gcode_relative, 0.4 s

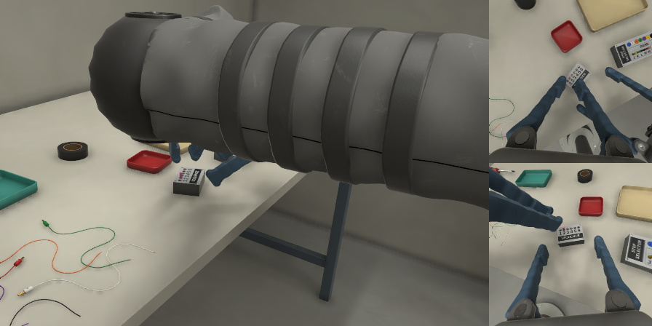R 676 -41 58, 61 47 -64, 61 -79 0, 100. L 705 23 89, 44 -17 -88, -37 -93 0, 20. Camera 100 561 433, 59 -69 -41, -73 -67 8

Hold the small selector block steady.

T1 G91 G1 X17.9 Y13.1 Z-19.2 A0.0 B0.0 C0.0 S91.8
T2 G91 G1 X13.2 Y-6.4 Z-24.7
